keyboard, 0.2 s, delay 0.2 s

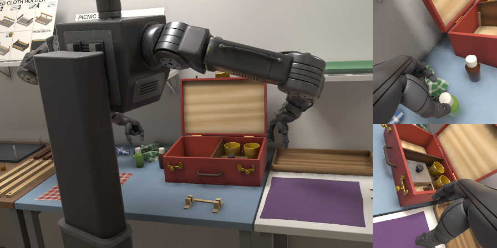R 267 486 1296, 0 100 0, -41 0 91, 66, tips 13 0 104, 20 79 105, 5 78 106, -8 34 55, -18 33 50. L -253 547 1614, 19 97 -18, -68 0 -73, 29, tips 13 -11 105, 12 -68 105, 5 -36 62, -8 -34 55, -18 -33 50. Base. Camera 1468, -2 29 96, 100 8 0

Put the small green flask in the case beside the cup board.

R> x1 L> f12 x1
